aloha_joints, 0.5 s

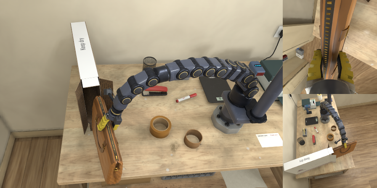R joints -12 22 -1 7 1 22 89, 626 149 1113, 37 9 -93, -90 -23 -38, 36. Camera 604 670 1878, -12 -66 -74, -99 11 7
[-0.218, 0.386, -0.010, 0.118, 0.011, 0.376, 1.558, 0.41]

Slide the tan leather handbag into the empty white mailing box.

[-0.207, 0.397, -0.001, 0.101, 0.010, 0.385, 1.549, 0.31]
